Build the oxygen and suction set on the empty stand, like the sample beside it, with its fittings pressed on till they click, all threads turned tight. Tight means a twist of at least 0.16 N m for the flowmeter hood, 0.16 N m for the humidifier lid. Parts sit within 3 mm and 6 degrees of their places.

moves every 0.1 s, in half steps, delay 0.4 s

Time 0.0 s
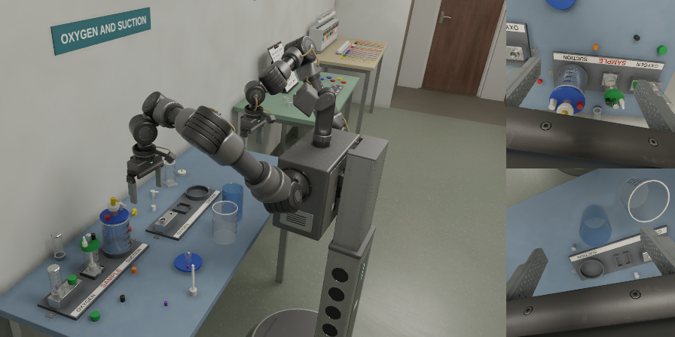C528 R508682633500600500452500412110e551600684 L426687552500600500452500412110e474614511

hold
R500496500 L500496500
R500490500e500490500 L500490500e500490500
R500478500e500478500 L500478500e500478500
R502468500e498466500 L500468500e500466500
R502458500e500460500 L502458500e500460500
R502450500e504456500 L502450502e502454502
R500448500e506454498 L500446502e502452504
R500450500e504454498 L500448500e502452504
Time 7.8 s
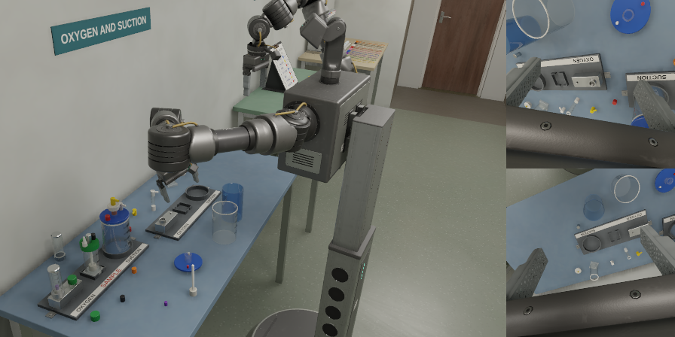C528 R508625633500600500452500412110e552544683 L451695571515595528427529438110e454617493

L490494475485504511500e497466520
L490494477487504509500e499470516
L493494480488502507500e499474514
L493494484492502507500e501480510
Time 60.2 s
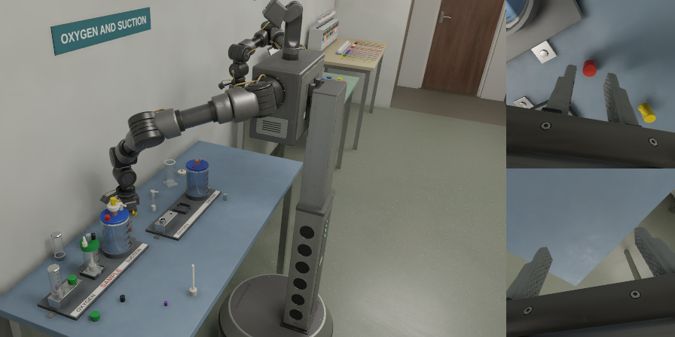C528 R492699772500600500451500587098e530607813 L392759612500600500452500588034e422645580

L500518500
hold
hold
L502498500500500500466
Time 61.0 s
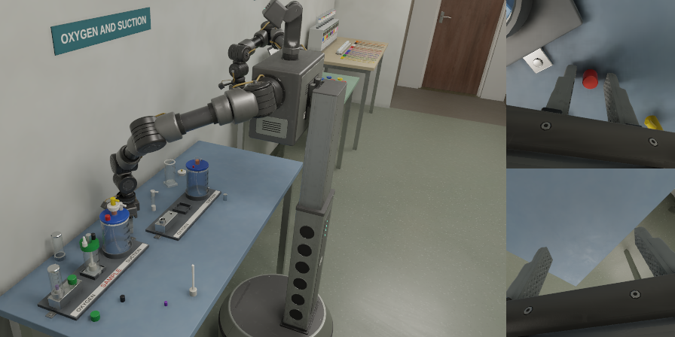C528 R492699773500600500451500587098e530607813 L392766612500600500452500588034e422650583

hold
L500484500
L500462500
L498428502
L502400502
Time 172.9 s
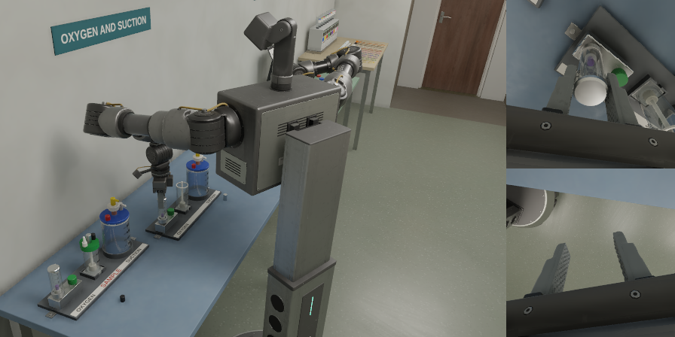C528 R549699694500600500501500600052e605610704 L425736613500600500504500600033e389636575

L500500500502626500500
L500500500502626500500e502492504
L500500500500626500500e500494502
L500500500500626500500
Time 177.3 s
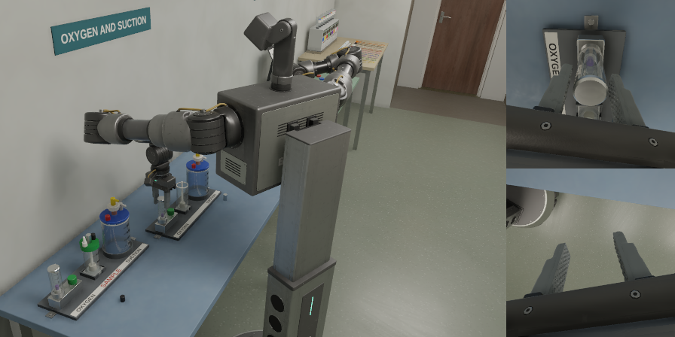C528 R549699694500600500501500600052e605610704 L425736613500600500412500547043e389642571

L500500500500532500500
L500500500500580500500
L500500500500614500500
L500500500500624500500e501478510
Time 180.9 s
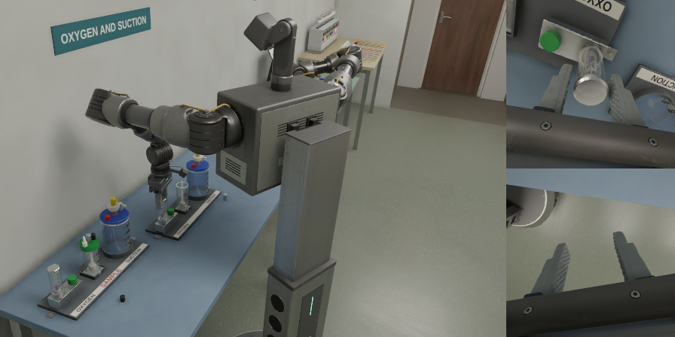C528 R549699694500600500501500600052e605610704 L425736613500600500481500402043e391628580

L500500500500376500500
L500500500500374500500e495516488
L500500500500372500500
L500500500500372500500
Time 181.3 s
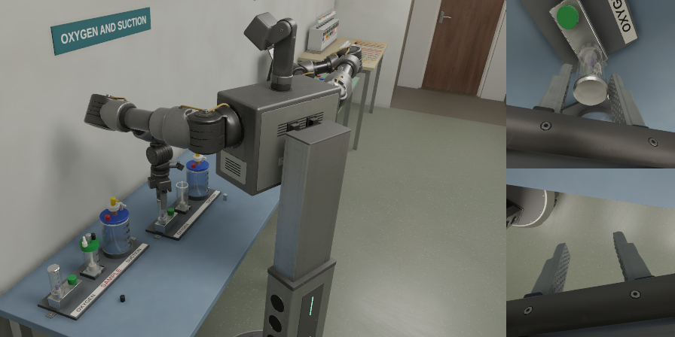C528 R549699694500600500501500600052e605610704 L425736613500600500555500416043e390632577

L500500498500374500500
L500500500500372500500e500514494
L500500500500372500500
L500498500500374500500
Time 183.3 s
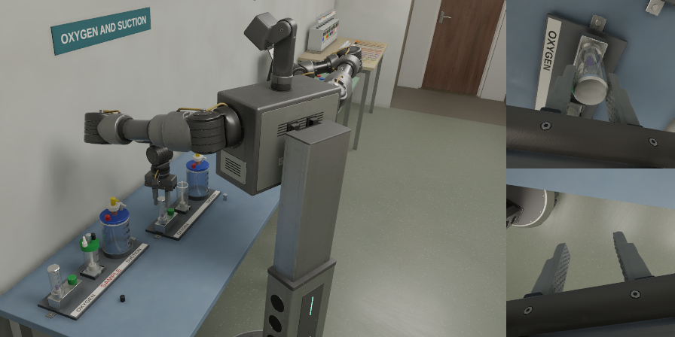C528 R549699694500600500501500600052e605610704 L425736613500600500404500528033e389642572

L500500498500598500500e501482508
L500500498500622500500
L500500500500626500500
L500500500500628500500
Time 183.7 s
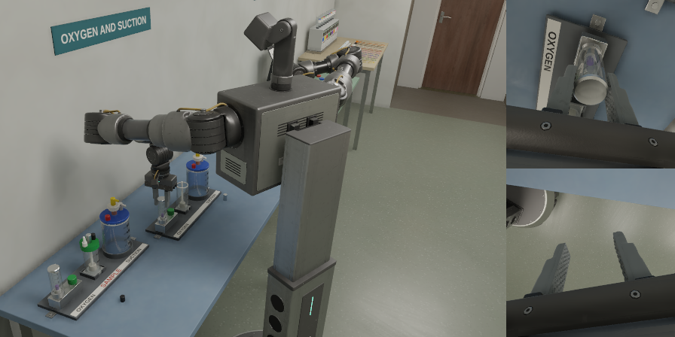C528 R549699694500600500501500600052e605610704 L425736613500600500406500534033e389642572

L500500500500626500500e503480512
L498500500500628500500
L498500500500628500500
L498500500500626500500e505478514
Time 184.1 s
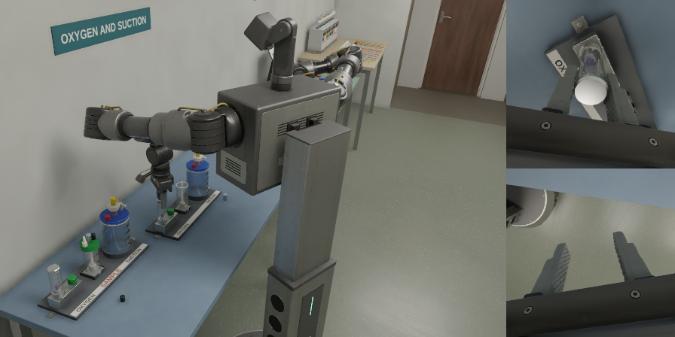C528 R549699694500600500501500600052e605610704 L425736613500600500461500592033e389639573

L498500500500626500500
L498500500500626500500
L500500500500628500500
L500500500502628500500e507478514
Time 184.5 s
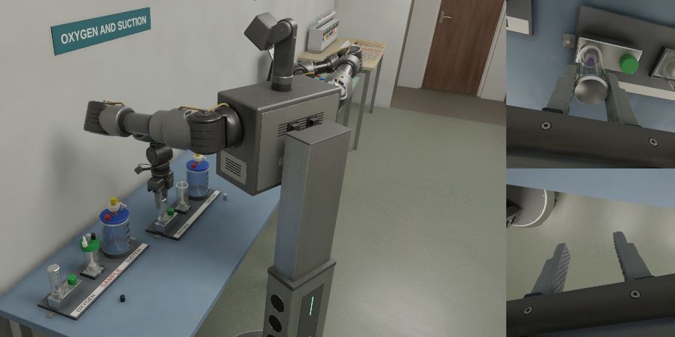C528 R549699694500600500501500600052e605610704 L425736613500600500548500588033e389635575

L500500500502628500500e502486506
L500500500500624500500e498498498
L500500500502626500500
L500500500502626500500e500502498
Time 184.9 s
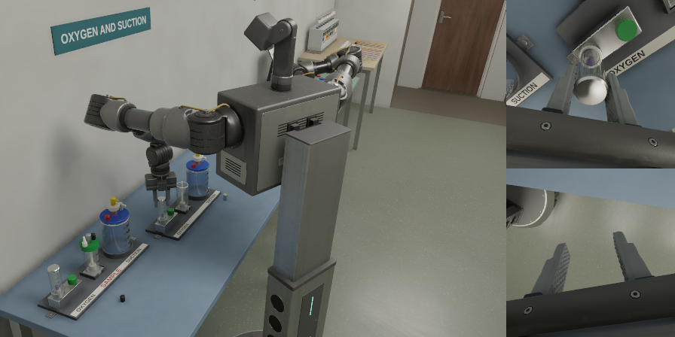C528 R549699694500600500501500600052e605610704 L425736613500600500598500518033e390631577

L500500500502622500500
L500500500502602500500
L500500500500578500500
L500500500500544500500
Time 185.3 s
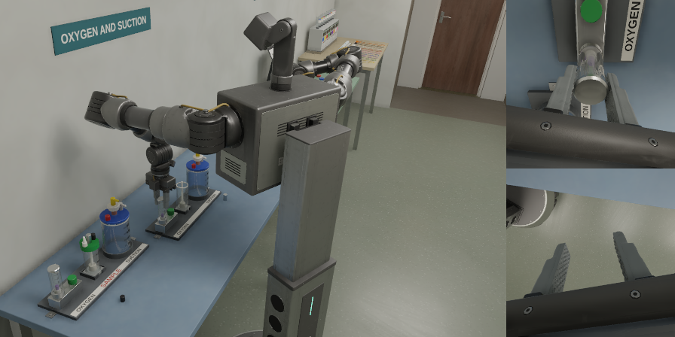C528 R549699694500600500501500600052e605610704 L425736613500600500576500435033e391629579

hold
hold
L500500500502502500511
hold
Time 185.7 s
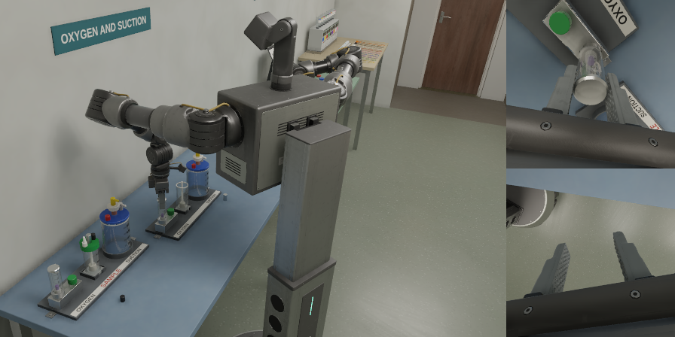C528 R549699694500600500501500600052e605610704 L425736613500600500522500402033e391628579

hold
hold
L500500500500500500500
L500492500
L500480500
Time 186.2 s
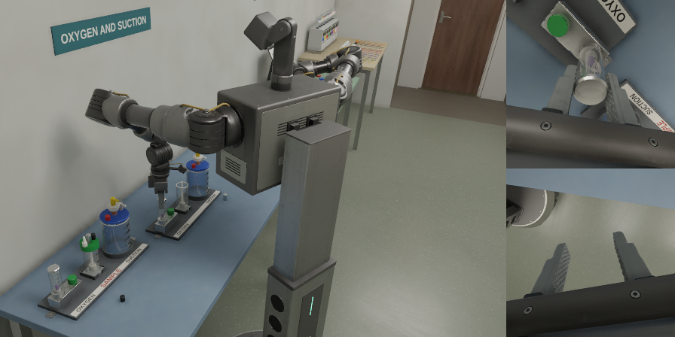C528 R549699694500600500501500600052e605610704 L425736613500600500519500402034e391628580

L500468500
L500460498500498500500
L496452496500492500500
L488446495500482500500
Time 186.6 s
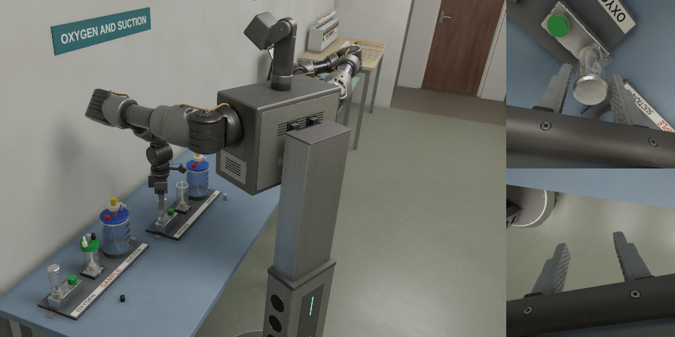C528 R549699694500600500501500600052e605610704 L425736613500600500519500402044e391628580

L475448492500462500500
L457458485500434500505
L447474480500416498500
L438486478500408498510
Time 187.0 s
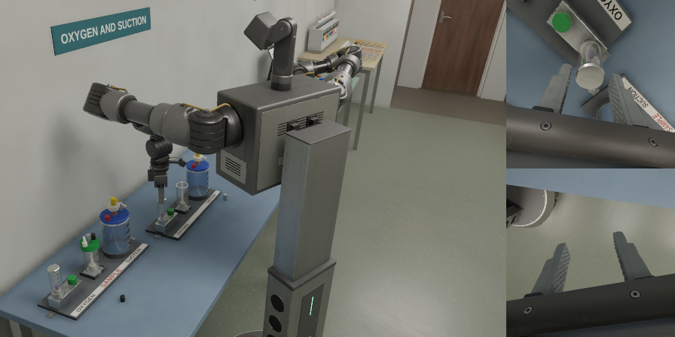C528 R549699694500600500501500600052e605610704 L425728613500600500521500402044e390622578

L438494476500406500500
L440496476500406500505
L442494478500406500500e485498453
L442494478498406500505
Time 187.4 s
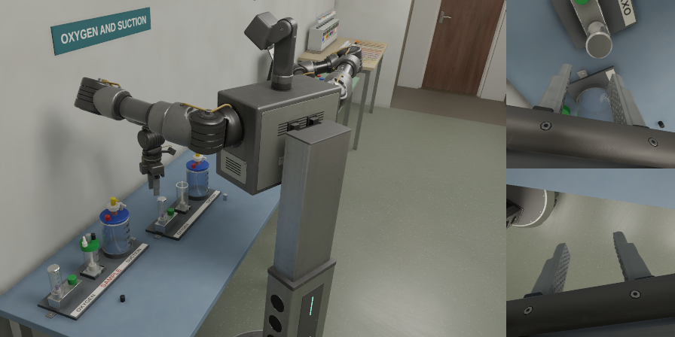C528 R549699694500600500501500600052e605610704 L417719610500600500558500418048e386616569

L440494478498406500500
L440496476500406500505
L438498474500406500500
L440498476500408500505
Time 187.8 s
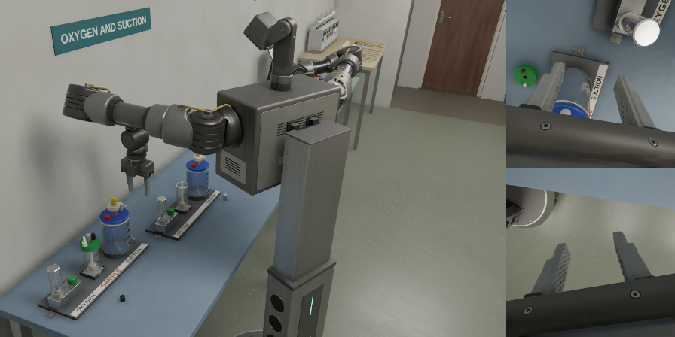C528 R549699694500600500501500600052e605610704 L405718605501600500596500472059e382617558

L440498478500406502500
L440498478500404502500e496506468
L440500478500406500500e496502470
L438502478500406500500
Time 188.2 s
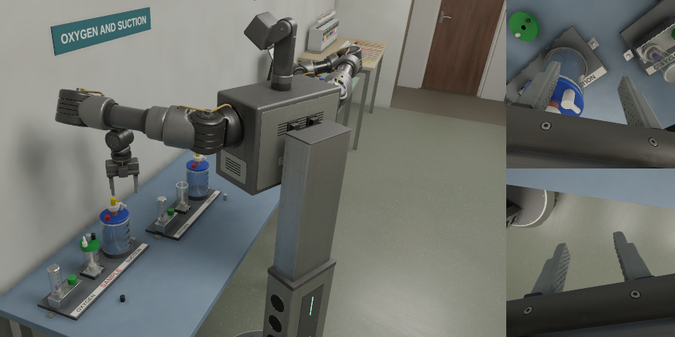C528 R549699694500600500501500600052e605610704 L393717600501600500593499537069e380618549

L438508478500406500500
L440516476498406500500
L442542476498408500500
L445574480500412500500
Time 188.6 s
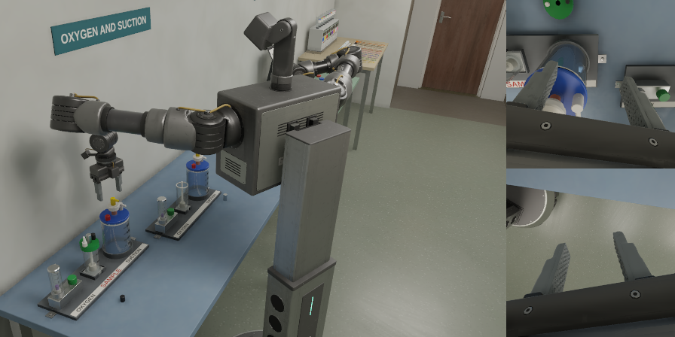C528 R549699694500600500501500600052e605610704 L381717596500600500550499586074e378620541

L451604483500422502500
L461620487500440502500
L477620492500462502500e512572529
L490606495500482500500
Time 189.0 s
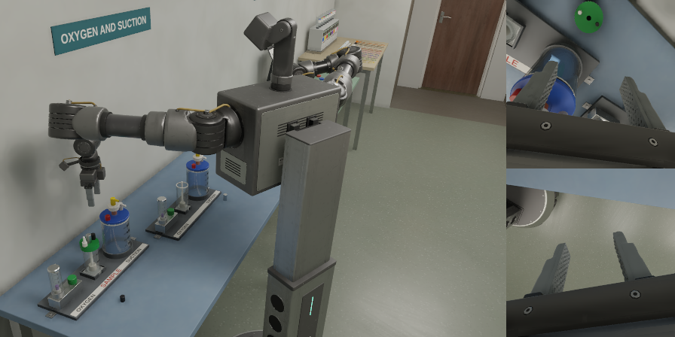C528 R549698694500600500501500600052e605610704 L368721591501600500487500599074e378624538

L498580500
L502554502502500502500
L502530502
hold
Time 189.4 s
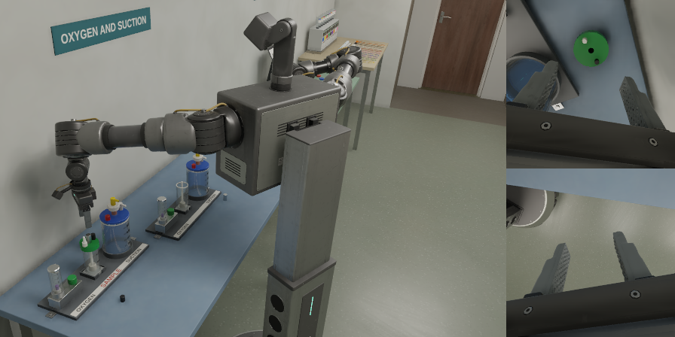C528 R549699694500600500501500600052e605610704 L360744588501600499445501583074e380639541

hold
L500500500
hold
L500502500
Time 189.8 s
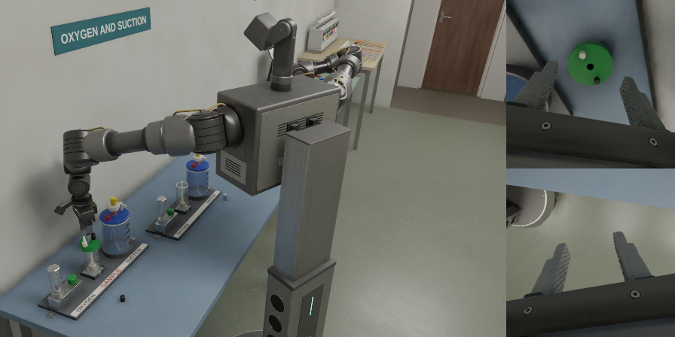C528 R549699694500600500501500600052e605610704 L360756588500600500443500582074e382647545

L500510500
L500522500
L500532500
L500536500
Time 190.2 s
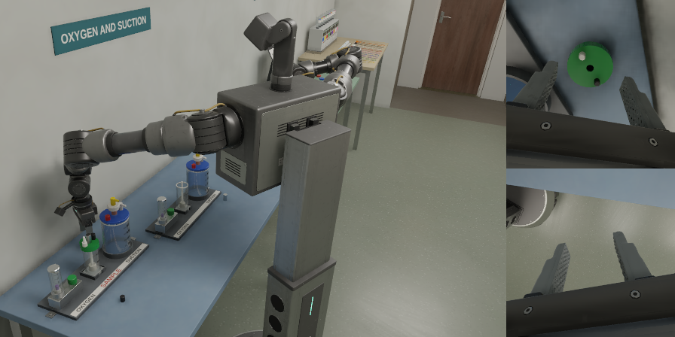C528 R549699694500600500501500600052e605610704 L360756588500600500443500582074e382648545

L502532500
L500522500
L500512500
hold
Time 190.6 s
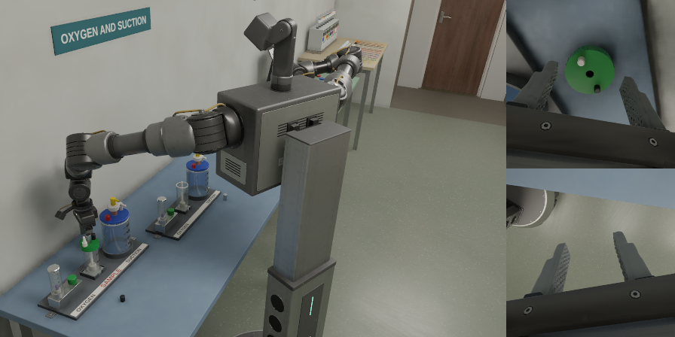C528 R549699694500600500501500600052e605610704 L360761588500600500443500582074e383651547

hold
L500500500500500500475
hold
hold
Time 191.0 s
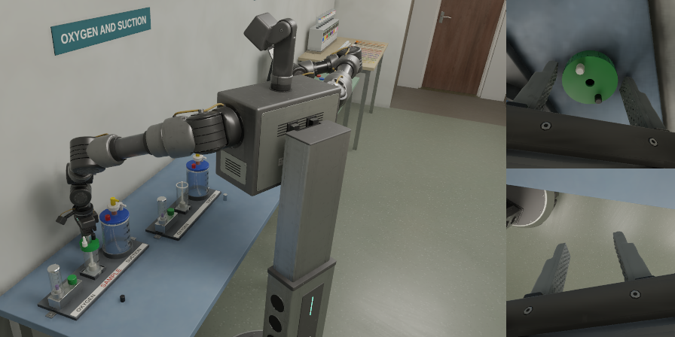C528 R549699694500600500501500600052e605610704 L360765588500600500443500582074e384654549

hold
hold
hold
hold
hold
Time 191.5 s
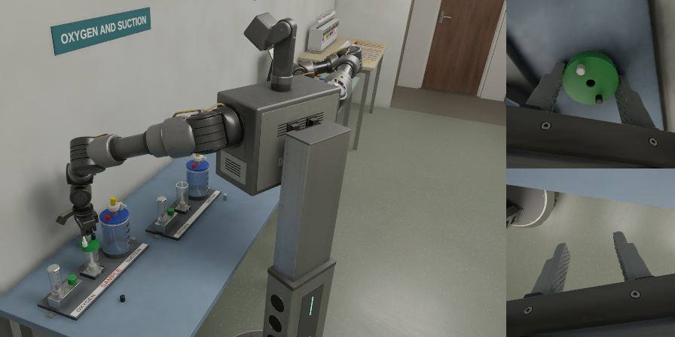C528 R549699694500600500501500600052e605610704 L360765588500600500443500582058e384654549

L500484500
L500464500
L500432500
L502406500
L505390510e480422473
L514392523
L531412550498504498500
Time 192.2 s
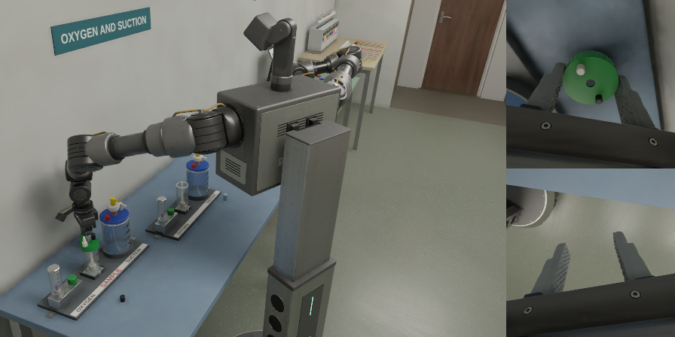C528 R549699694500600500501500600052e605610704 L360761588500600500443500582058e383652547

L551438577498506498500
L569460598498506500500
L577472603500506500500
L585476603500508500500
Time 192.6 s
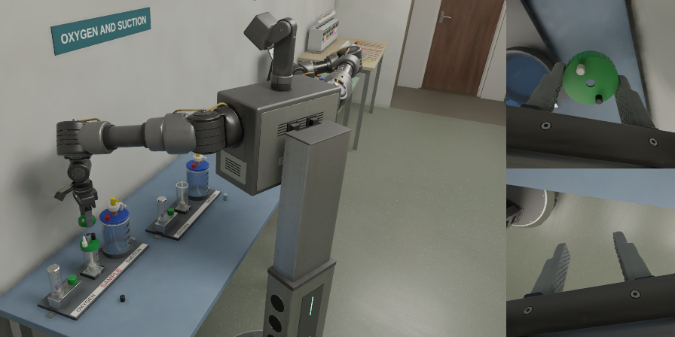C528 R549698694500600500501500600052e605610704 L362740591500600501443499582058e380638542

L591476596500506500500e528490586
L596476592500506500500e532488588
L598478584500506500500
L606478581500506498500
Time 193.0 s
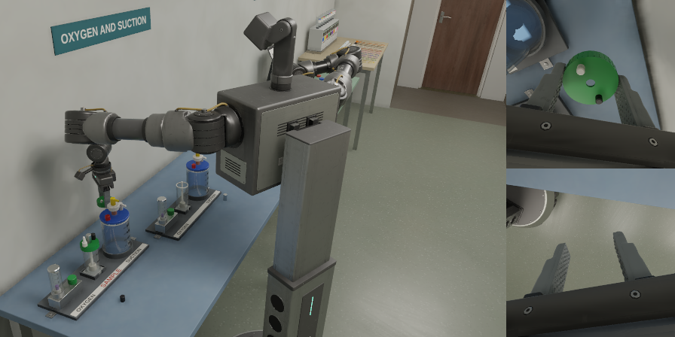C528 R549699694500600500501500600052e605610704 L375732610500600500447500585058e381634554

L607476575
L615476568e549486579
L616476562e556470582
L614478554e560460580
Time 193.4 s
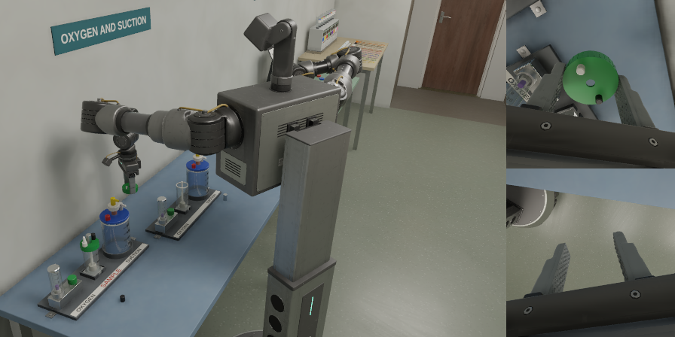C528 R549699694500600500501500600052e605611704 L395727628500600500451500587058e388633572

L605484543e555476568
L588492532e547490549
L570502523
L551512517502500500500
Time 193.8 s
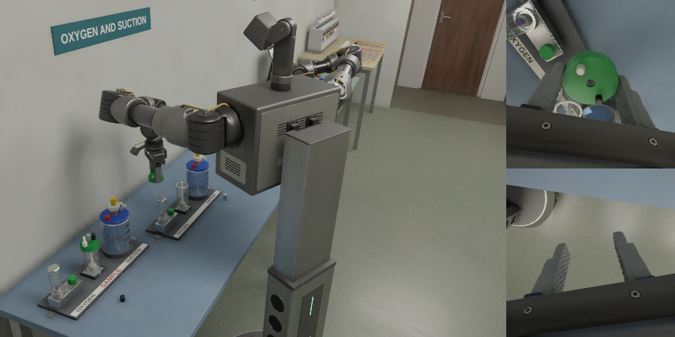C528 R549699694500600500501500600052e605610704 L418722642500600500452500588058e397630588

L535522508
L520520505
L512516503
L506508502
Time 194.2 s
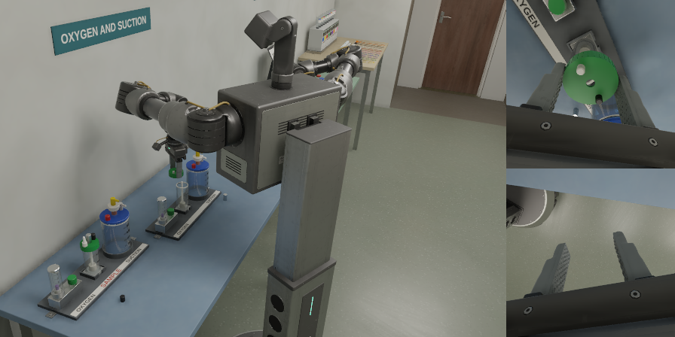C528 R549699694500600500501500600052e605610704 L435721649500600500452501588058e408626600

hold
hold
Re504508498 L500512496500508500500
L500526494500514500500
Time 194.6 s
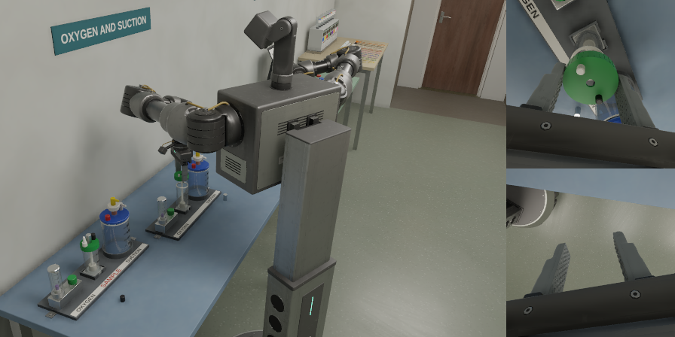C528 R549699694500600500501500600052e605610704 L439725650500600500452500588058e411630603

L502536496
L500534500500504500500
L500532500
L500522500
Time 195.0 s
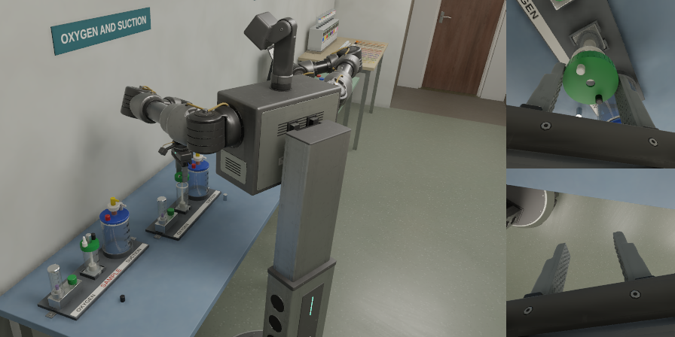C528 R549699694500600500501500600052e605610704 L439727650500600500455500589058e411631603

L500512498
hold
hold
L500502500500550500500
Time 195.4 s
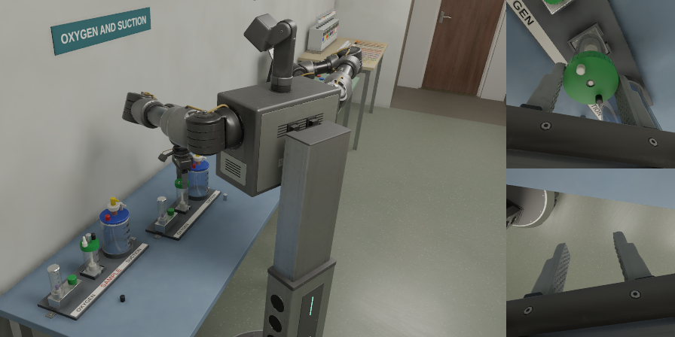C528 R549699694500600500501500600052e605611704 L439734650500600500458500591058e412636603

L500502500500600500500
L500502500500626500500e511468513
L500502500500626500500
L500500500500628500500
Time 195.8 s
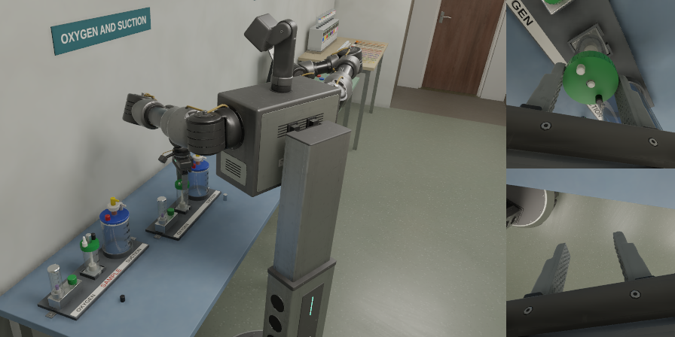C528 R549699694500600500501500600052e605611704 L440734650500600500459500591058e412637603

L500500498500628500500e515464511
L500500498500626500500
Re502500500 L500500498502628500500e509482507
L500500500502626500500e500496500
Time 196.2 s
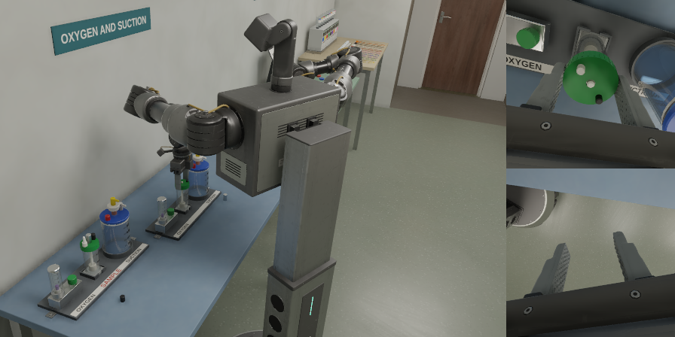C528 R549699694500600500501500600052e605611704 L440734650500600500543500590058e414631605

L500500500500626500500e498506500
Re500500500 L500500500500628500500e502500502
Re498498500 L500500500500626500500e500498500
Re496498500 L500500500500626500500e498500500
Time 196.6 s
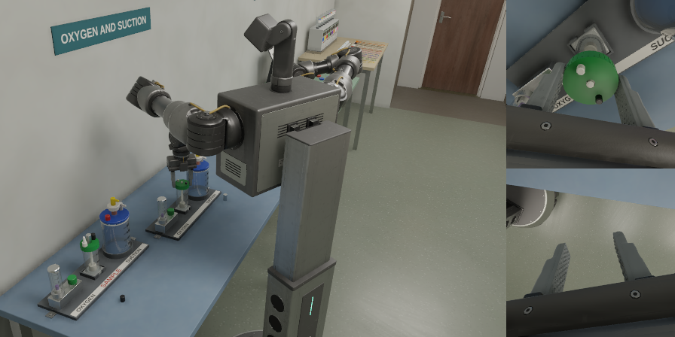C528 R549699694500600500501500600052e605611704 L440734649500600500597500523058e416626607

L500500500500626500500e502498502
Re502498500 L500500500500626500500e500498500
L500500500500624500500e500502500
L500500500500598500500
